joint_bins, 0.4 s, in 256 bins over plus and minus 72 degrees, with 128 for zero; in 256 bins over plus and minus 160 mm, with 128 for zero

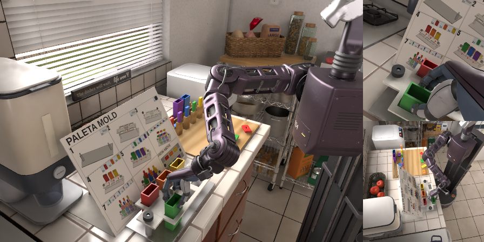R joints 94 -11 -110 85 55 -80 141, 495 188 90, 16 30 -94, 88 -48 0, 21, tips 12 21 105, 20 55 105, 5 55 105, -8 36 47, -18 35 43. Torso joints 729. Base. Camera 473 739 643, 2 -88 -48, -100 -4 3

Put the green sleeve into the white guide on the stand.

128 128 128 128 128 128 128 90 128 107 134 128 139 130 128 142 133 128 128 128 128 128 128 128 128 128 128
